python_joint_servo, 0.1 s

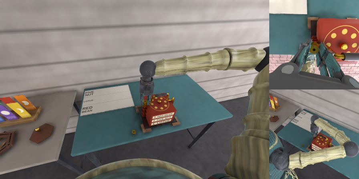R joints 115 50 67 129 100 78 -94, 566 -160 201, 1 -1 -100, -22 -98 0, 26. Torso joints 617. Base. Head -10 41. Camera 133 -15 693, 74 -13 -66, -17 -98 0
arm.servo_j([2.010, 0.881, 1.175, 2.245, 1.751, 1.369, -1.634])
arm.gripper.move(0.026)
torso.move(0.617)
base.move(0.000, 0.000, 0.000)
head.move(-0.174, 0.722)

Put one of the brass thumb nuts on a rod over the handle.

arm.servo_j([2.008, 0.882, 1.176, 2.245, 1.750, 1.369, -1.669])
arm.gripper.move(0.000)
head.move(-0.171, 0.722)
